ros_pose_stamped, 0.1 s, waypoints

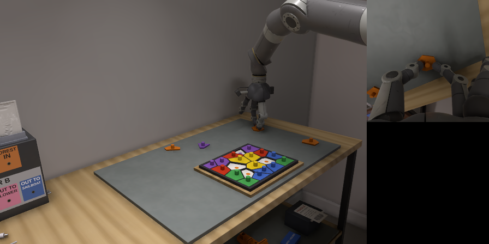R 656 -397 44, 0 0 -100, 72 -70 0, 21, tips 0 -23 176, 30 125 156, 0 21 179, -30 124 157. Base. Camera 136 787 487, 58 -75 -32, -80 -60 -4
pose: {position: {x: 0.6558, y: -0.3968, z: 0.0439}, orientation: {x: -0.921, y: -0.389, z: 0.000, w: 0.000}}
gripper: {position: 0.0210}
thumb: {thumb_x: 0.0000, thumb_y: -0.0232, thumb_z: 0.1761}
index: {index_x: 0.0303, index_y: 0.1250, index_z: 0.1565}
middle: {middle_x: 0.0000, middle_y: 0.0210, middle_z: 0.1785}
ring: {ring_x: -0.0303, ring_y: 0.1245, ring_z: 0.1573}
base: {forward: 0.0000, left: 0.0000, turn_left: 0.000}

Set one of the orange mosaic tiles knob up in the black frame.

pose: {position: {x: 0.6559, y: -0.3970, z: 0.0407}, orientation: {x: -0.921, y: -0.389, z: -0.003, w: 0.000}}
gripper: {position: 0.0089}
thumb: {thumb_x: 0.0000, thumb_y: -0.0174, thumb_z: 0.1761}
index: {index_x: 0.0303, index_y: 0.1249, index_z: 0.1569}
middle: {middle_x: 0.0000, middle_y: 0.0152, middle_z: 0.1785}
ring: {ring_x: -0.0303, ring_y: 0.1238, ring_z: 0.1577}
base: {forward: 0.0003, left: 0.0000, turn_left: 0.001}
